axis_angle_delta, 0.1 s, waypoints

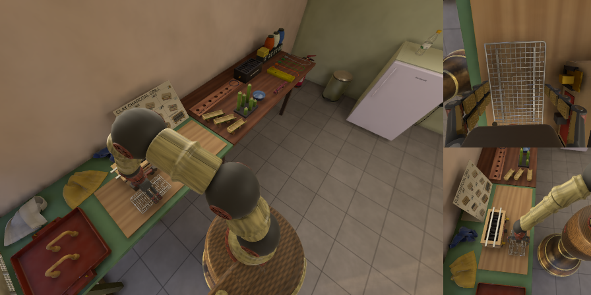R 542 204 42, 0 0 -100, 99 16 0, 115. Base. Camera 34 148 953, 43 -38 -82, -66 -76 1

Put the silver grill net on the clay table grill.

position: 0.0 0.1 2.1; rotation: -0.63 0.52 -0.58 0.4; gripper: 10.8
base: 0.0 0.0 0.0
